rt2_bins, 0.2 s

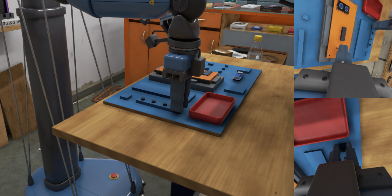R 550 -202 30, 0 0 -100, 0 -100 0, 18. L 428 28 88, 41 -51 -76, 0 -83 56, 0. Base. Camera 771 -738 296, -45 79 -40, 86 50 2

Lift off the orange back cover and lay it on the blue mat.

0 128 128 132 128 128 128 205 127 126 127 139 120 131 146 128 128 128
